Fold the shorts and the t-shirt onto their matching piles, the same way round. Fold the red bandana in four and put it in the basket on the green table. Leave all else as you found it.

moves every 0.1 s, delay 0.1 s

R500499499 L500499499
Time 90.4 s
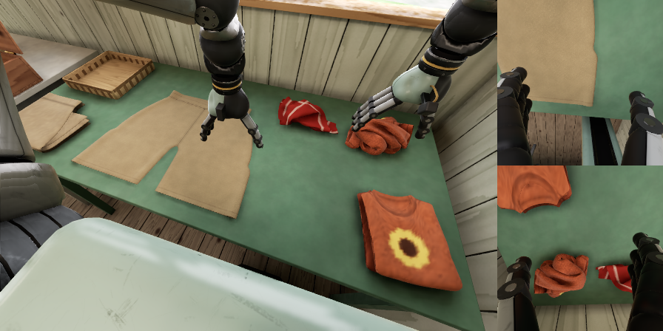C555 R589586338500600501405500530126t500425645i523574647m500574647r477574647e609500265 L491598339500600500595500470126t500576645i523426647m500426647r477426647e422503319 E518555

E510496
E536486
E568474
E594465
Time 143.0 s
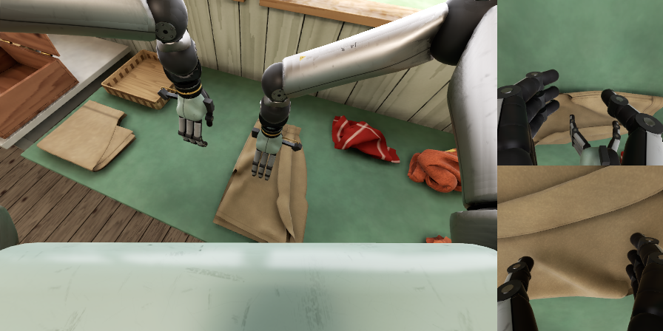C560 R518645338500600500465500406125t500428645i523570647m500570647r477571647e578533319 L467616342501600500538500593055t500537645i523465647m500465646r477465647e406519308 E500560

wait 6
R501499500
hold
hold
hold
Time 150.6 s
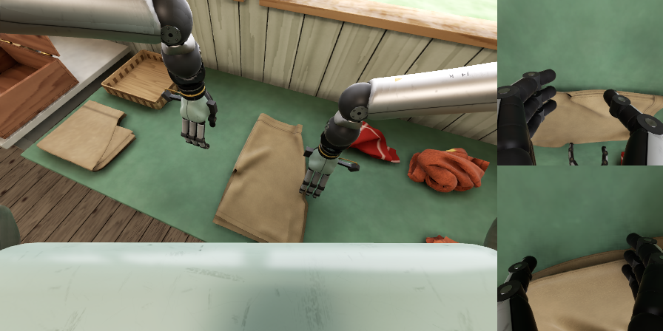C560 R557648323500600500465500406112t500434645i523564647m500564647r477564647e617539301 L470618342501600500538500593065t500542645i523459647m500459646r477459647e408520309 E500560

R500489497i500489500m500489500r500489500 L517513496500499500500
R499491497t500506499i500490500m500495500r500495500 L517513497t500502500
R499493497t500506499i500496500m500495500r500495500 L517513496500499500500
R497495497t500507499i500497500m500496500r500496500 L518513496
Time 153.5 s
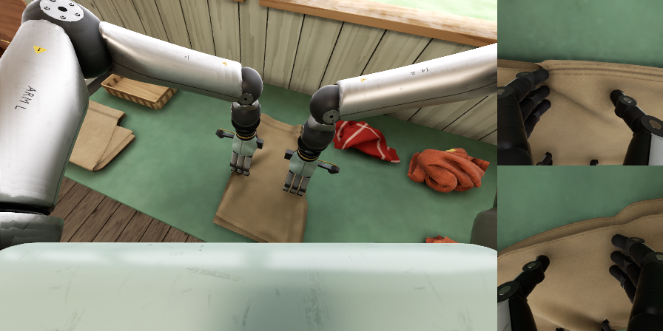C560 R542649321500600500466500406080t500450645i523548647m500548647r477547647e604540310 L499649337500600500535500594079t500549645i523453647m500452646r477452647e437541321 E500560

R500505499 L500505499500499500500
R500504499 L499505499
R500504499 L499504499
R500505499t500501500 L499505499
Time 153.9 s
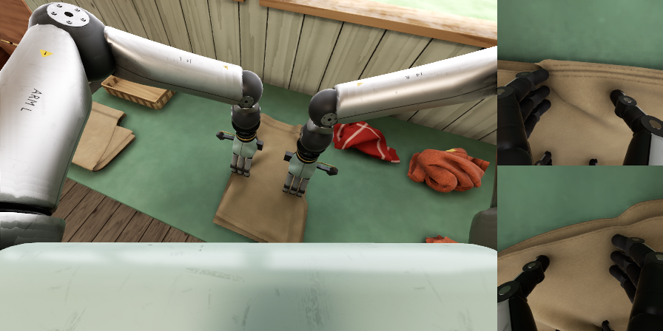C560 R542651321500600500466500406080t500450645i523548647m500548647r477547647e604541310 L499652337500600500534500594079t500549645i523452647m500452646r477452647e437542322 E500560

R500498499 L499498499
Li500499500
hold
R499500499
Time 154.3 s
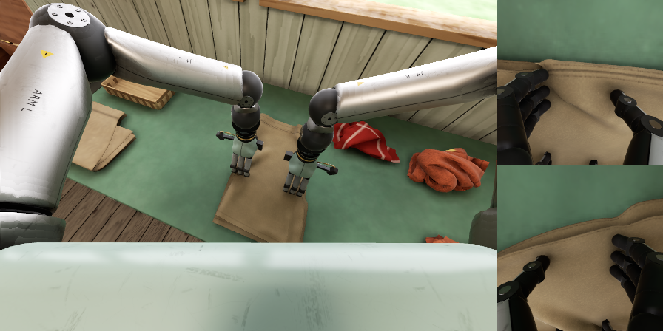C560 R542651321500600500466500406080t500450645i523548647m500548647r477548646e604541310 L499652337499600500534500594079t500549645i523452647m500452646r477452647e437542322 E500560

L500499499
hold
hold
R500501499 L499501499
R500502499t500500499 L499502499
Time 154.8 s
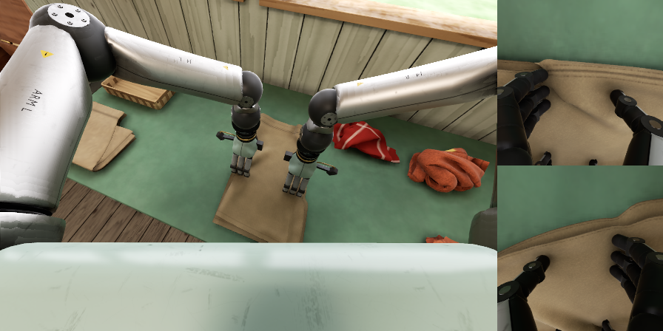C560 R542651321500600500466500406080t500450645i523548647m500548647r477548646e604541310 L499652337500600500534500594079t500549645i523452646m500452646r477452647e437542322 E500560

L499502499
L500502499
R499502499
Rm500499500 L499502499
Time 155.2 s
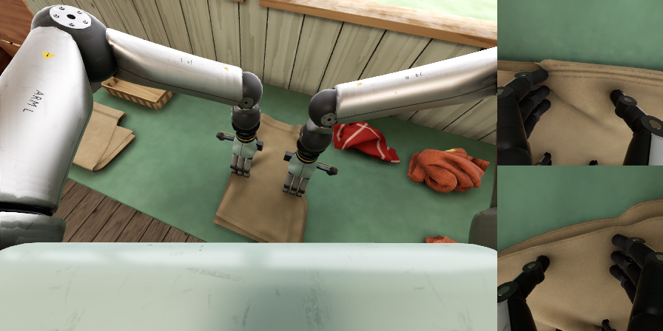C560 R542651321500600500466500406080t500450644i523548647m500548647r477548646e604542310 L499652337500600500534500594079t500549645i523452646m500452646r477452647e438543322 E500560

R500502499r500501501 Li500500501m500500501
Rt500501501 Lr500500499
hold
Li500501500
Lt500501500
hold
Rt500504500i500497500m500496500r500498500 Lt500497500i500503500m500502500r500504501
Rt500505500i500495500m500495500r500496500 Lt500495500i500505500m500504500r500506501
hold
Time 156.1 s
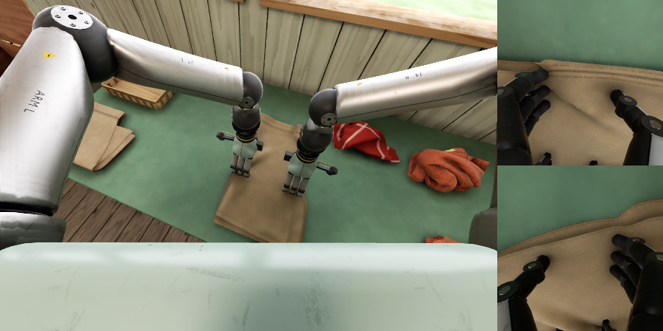C560 R542651321500600500466500406080t500450645i523548647m500548646r477548647e604542310 L499652338499600500534501594079t500550645i523452646m500452647r477452646e438543322 E500560

Ri500495500m500495500r500496500 L500502500i500506500m500504500r500505500
Rt500504500i500495500m500495500r500495500 L500503500t500497500m500504500r500505500
Ri500495500m500495500 Lt500497500i500506501m500505500
Rt500504500i500495500m500495500r500495500 Lm500505500r500505500
Ri500495500m500495500r500495500 L499502500t500495500i500505501m500505500r500505500
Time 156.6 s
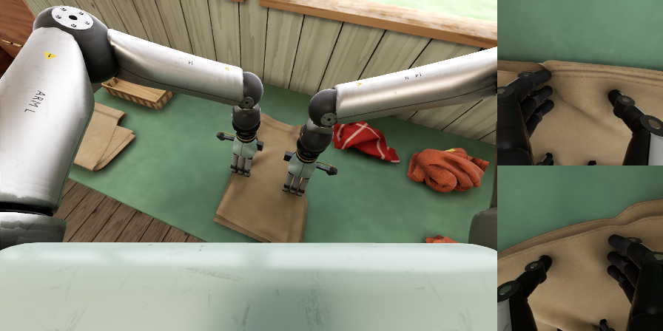C560 R542651321500600500466500406072t500453645i523543646m500543646r477544647e604542311 L499653338499600499534501594071t500546645i523456646m500457647r477458647e438543322 E500560

R500503499t500505500i500495500m500495500r500495500 Li500505500m500505500r500505500
Rt500505500i500495500m500495500r500495500 Lt500495500i500505500m500505500r500505500
R500502499t500505500i500495500m500495500r500495500 L500502500501500499500t500495500i500505500m500505500r500505500
Rt500505500i500495500m500495500r500495500 Lt500495500i500505500m500505500r500505500
Rt500505500i500495500m500495500r500495500 Lt500495500i500505500m500505500r500505500
Rt500505500i500495500m500495500r500495500 Lt500495500i500505500m500505500r500505500
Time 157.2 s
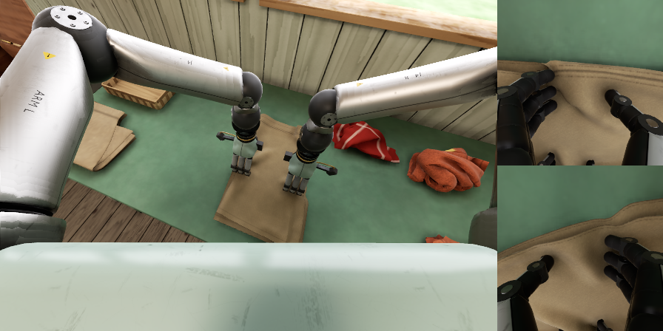C560 R542651321500600500466500406064t500457645i523538646m500538646r477539646e604542311 L499652338500600500534501594062t500541645i523460646m500462647r477462647e438543322 E500560

Rt500505500i500495500m500495500r500495500 Lt500495500i500505500m500505500r500505500
Rt500505500i500495500m500495500r500495500 Lt500495500i500505501m500505500r500505500
Rt500505500i500495500m500495500r500495500 Lt500495500m500505500r500505500
Rt500505500i500495500m500495500r500495500 Lt500495500i500505501m500505500r500505500
Rt500505500i500495500m500495500r500495500 Lt500495500i500505500m500505500r500505500
Rt500505500i500495500m500495500r500495500 Lt500495500i500505500m500505500r500505500
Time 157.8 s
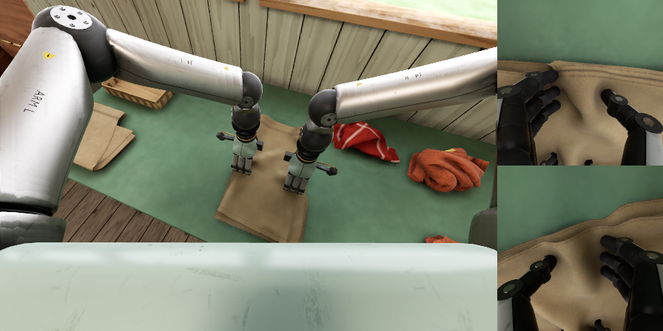C560 R542651321500600500466500406055t500460645i523534646m500533646r477534646e604542311 L499652338500600500534501594052t500536645i523464647m500466647r477467647e438543322 E500560

R500503500t500505500i500495500m500495500r500495500 Lt500495500i500505500m500505500r500506500
Rt500505500i500495500m500495500r500495500 Lt500494500i500505500m500505500
Rt500505500i500495500m500495500r500495500 Lt500494500i500505500m500506500r500506500
R500502499t500505500i500495500m500495500r500495500 Lt500494500i500505500m500506500r500506500
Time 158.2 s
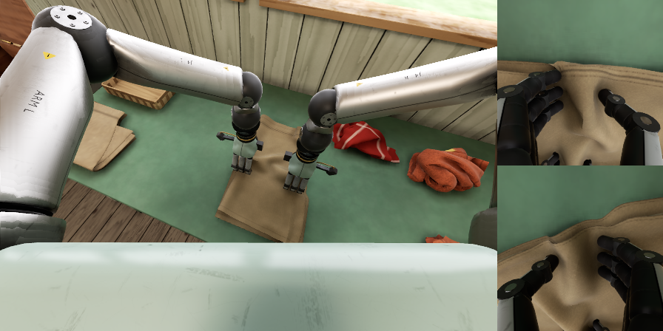C560 R542651321500600500466500406049t500463645i523530646m500530646r477531646e604542311 L500652338500600500534500594045t500533645i523468647m500470647r477471647e438543322 E500560

Rt500505500i500495500m500495500r500495500 Lt500494500i500505500m500506500r500506500
Rt500505500i500495500m500495500r500495500 Lt500494499i500505500m500506499r500506499
Rt500505500i500495500m500495500r500495500 Lt500494499i500505500m500506499r500506499
Rt500505500i500495500m500495500r500495500 Lt500494499i500505500r500506499
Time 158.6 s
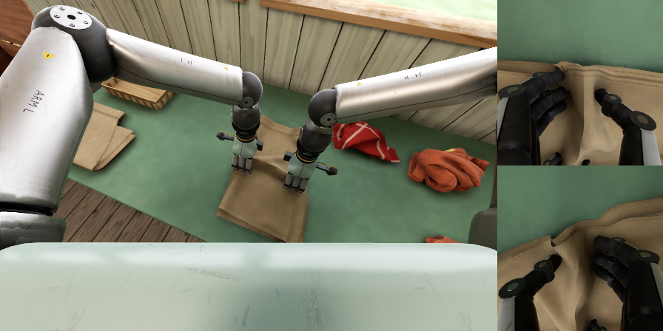C560 R542651321500600500466500406042t500466645i523525646m500525646r477526646e604542311 L500652338500600500534500594035t500528646i523472646m500475647r477476647e438543322 E500560

Rt500505500i500495500m500495500r500495500 Lt500494500i500505500m500505500r500505500
Rt500505500i500495500m500495500r500495500 Li500504500r500505500
R500503499t500506500i500495500m500495500r500495500 Lt500495500i500504500m500504500
Ri500495500m500495500r500495500 Lt500494499i500504500m500504500r500505500
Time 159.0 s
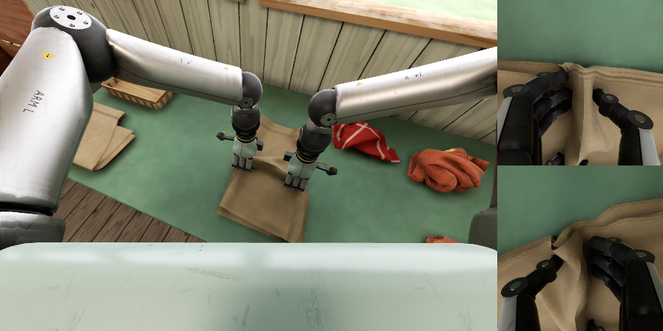C560 R542651321500600500466500406034t500469645i523521647m500521647r477521646e604542311 L500652338500600500534500594026t500524645i523477646m500480646r477480647e437543322 E500560

Rt500506500i500495500m500495500r500495500 Lt500494499i500504500m500504500r500505500
Rt500506500i500495500m500495500r500495500 Lt500494499i500504500m500504500r500505500
R501502499t500506500i500495500m500495500r500495500 Lt500494500i500504500m500504500r500505500
Rt500506500i500495500m500495500r500495500 Li500504500m500505500r500505500
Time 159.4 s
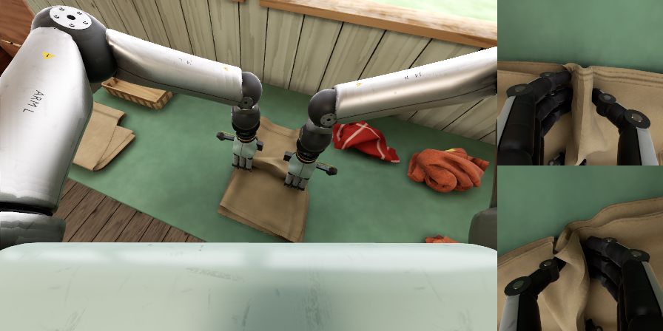C560 R542651321500600500466500406025t500473645i523516647m500516647r477517647e604542311 L500652338500600500534500594019t500520645i523480646m500483646r477484647e437543322 E500560

Rt500506500i500495500m500495500r500495500 Lt500494500i500504500r500506500
R500503499t500506500i500495500m500495500r500495500 Lt500499499i500505500m500505500
Rt500507500i500495500m500494500r500494500 Li500505500m500505500r500506499
Rt500502500i500494500m500494500r500494500 Li500505500m500506500r500507499
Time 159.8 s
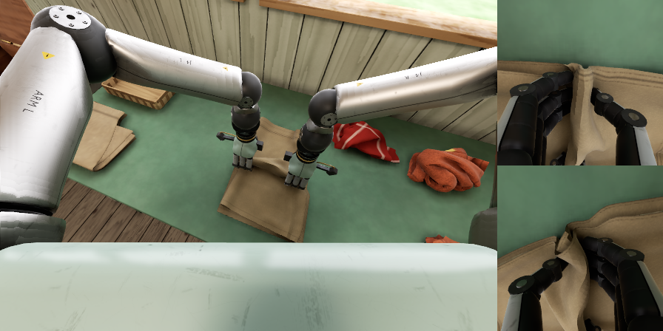C560 R542651321500600500466500406018t500477646i523512647m500512647r477513647e604542311 L500652338500600500534500594014t500518646i523483647m500486647r477487647e437543322 E500560

R500503499t500501499i500494499m500493499r500494499 Li500505500m500506500
Ri500494500m500492499r500494500 Li500506500m500506500r500506500
Ri500494500m500498499r500494500 Lt500499500i500506500m500507500r500506500
R501502500i500495500r500494500 Li500506499m500507499r500507499
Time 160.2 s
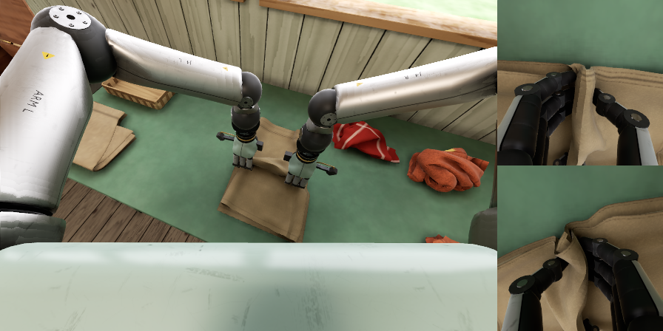C560 R542651321500600500466500406015t500476646i523506647m500509648r477507647e604542311 L500652338500600500534500594012t500520645i523487647m500490648r477491647e437543322 E500560

Ri500498499m500497499r500498499 Li500507500m500508499r500508499
Rt500513496i500494497m500491497r500494497 L499502501i500507499m500502499
Rt500523491i500490494m500486494r500489494 Li500507499r500502499
R500503499t500530486i500486492m500482492r500486492 L499503500i500508499
